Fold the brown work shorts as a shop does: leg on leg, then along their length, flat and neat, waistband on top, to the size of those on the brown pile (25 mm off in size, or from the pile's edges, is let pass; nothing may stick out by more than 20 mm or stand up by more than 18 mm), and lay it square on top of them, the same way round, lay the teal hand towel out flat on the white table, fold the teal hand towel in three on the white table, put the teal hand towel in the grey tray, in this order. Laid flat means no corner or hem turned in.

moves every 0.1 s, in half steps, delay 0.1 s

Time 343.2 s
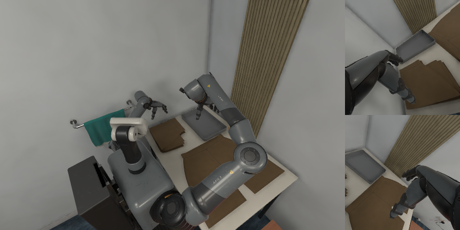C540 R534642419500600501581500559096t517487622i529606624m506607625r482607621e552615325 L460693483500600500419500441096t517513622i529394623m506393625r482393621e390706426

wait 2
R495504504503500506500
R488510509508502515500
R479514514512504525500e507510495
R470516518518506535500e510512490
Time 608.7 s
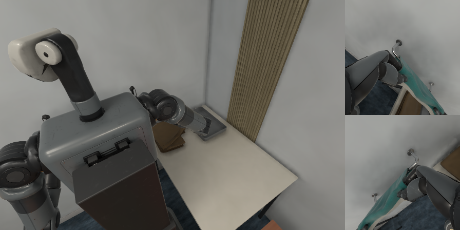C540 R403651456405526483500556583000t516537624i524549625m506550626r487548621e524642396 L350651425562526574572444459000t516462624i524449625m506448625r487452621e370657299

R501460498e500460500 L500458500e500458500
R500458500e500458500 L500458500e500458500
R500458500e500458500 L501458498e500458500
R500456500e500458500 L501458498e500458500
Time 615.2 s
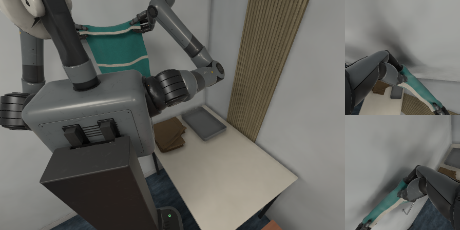C540 R458539475404522516526561575000t516537624i524549625m506550626r487548621e544586409 L397539468591522535541440432000t516462624i524449625m506448625r487452621e345596403

B506499419
L501500498 B506499417
B506499416
L501500498 B506499415
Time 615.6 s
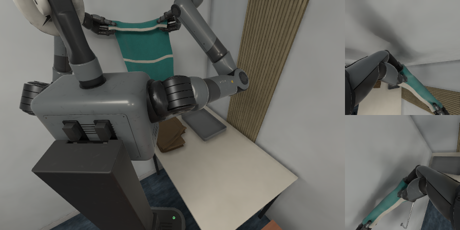C540 R492539469411522540544561566000t516537624i524549625m506550626r487548621e560585384 L432539477597522512524440424000t516462624i524450625m506448625r487452621e365596427

B507499415
B506499415
B506499415
B506499417
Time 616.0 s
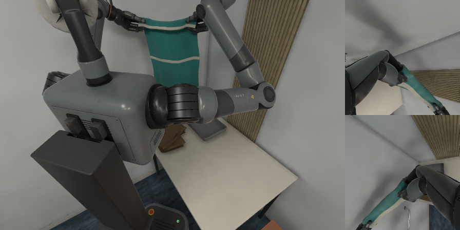C540 R525539454424522561560561552000t516537624i524549625m506550626r487548621e569585355 L470539478597522487503439420000t516462624i524450625m506449625r487452621e392596446

B506499419
B506499421
B505499424
B505499428
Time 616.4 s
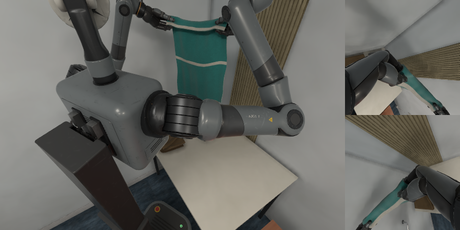C540 R552539433441522578571561536000t516537624i524549625m506550626r487548621e571585326 L504539469591522464484440422000t515462624i524450625m506449625r487452621e421596457

B505499432
B505499436
R497500501 B504499442
L497500501 B503499447
